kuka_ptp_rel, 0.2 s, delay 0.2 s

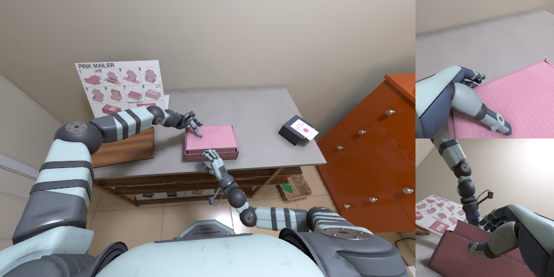R joints 17 36 94 109 -57 -3 -135, 416 -9 903, 67 63 -41, 54 -3 84, 37, tips 13 15 104, 17 64 105, 3 64 105, -11 70 103. L joints 87 21 67 72 26 -5 -16, 589 -2 887, -26 -65 -72, -95 2 32, 81, tips 12 15 102, 18 -88 105, 3 -89 105, -10 -85 104. Torso joints 776. Base. Head -4 56. Camera 125 -6 1497, 56 -4 -83, -7 -100 0

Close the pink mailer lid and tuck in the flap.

R: PTP_REL {A1 -0.17, A2 0.14, A3 -0.21, A4 0.39, A5 -0.22, A6 -0.06, A7 -0.33}
R: GRIP(36.2)
L: PTP_REL {A1 -0.03, A2 -0.01, A3 -0.02, A4 -0.10, A5 -0.04, A6 -0.07, A7 -0.05}
L: GRIP(73.7)
L: SET_thumb({thumb_x 0.2, thumb_y -1.0, thumb_z 0.3})
